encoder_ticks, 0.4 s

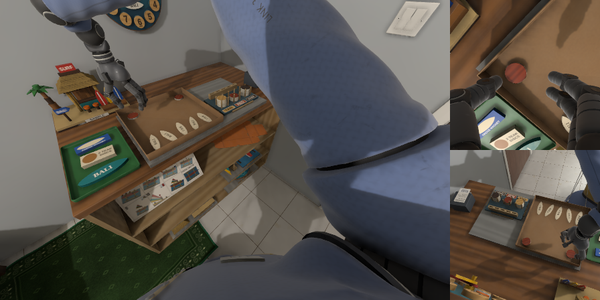R joints 121 -13 -120 65 -72 42 -87, 820 256 88, 0 -4 -100, -29 -96 4, 79, tips 0 -51 177, 15 49 178, -15 50 178. Torso joints 462. Base. Camera 133 -18 456, 65 -16 -74, -23 -97 0
3427,1900,684,2786,1229,2530,1055,79,0,-51,177,15,49,178,-15,50,178,462,0,0,2048

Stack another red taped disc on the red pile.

3423,1894,688,2780,1233,2528,1061,79,0,-52,177,15,49,178,-15,50,178,462,0,0,2048
